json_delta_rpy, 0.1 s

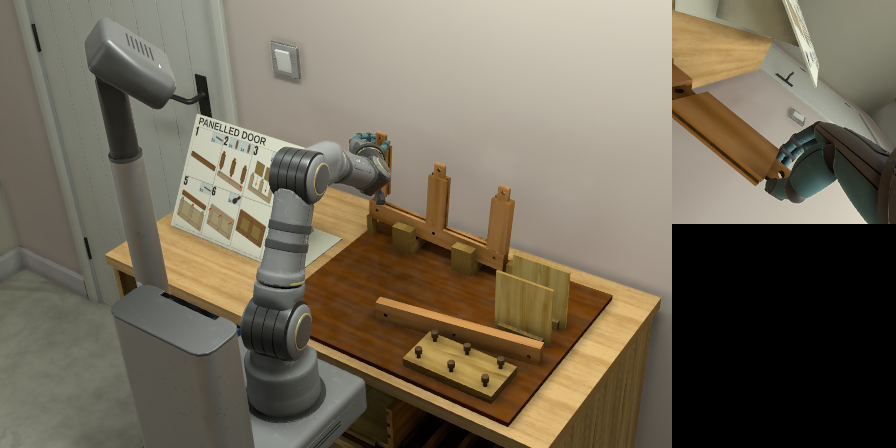R 638 188 266, 98 2 -17, -1 100 8, 20, tips 10 19 104, 18 53 105, 5 52 105. Base. Camera -887 -927 1269, 65 53 -54, 60 -80 -6

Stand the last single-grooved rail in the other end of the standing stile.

{"arm": {"position": {"x": 0.7, "y": 0.5, "z": -4.4}, "rotation": {"roll": 0.0, "pitch": 0.2, "yaw": -0.2}, "grip": 0.06, "index": {"index_x": 0.1, "index_y": -0.9, "index_z": -0.7}}}
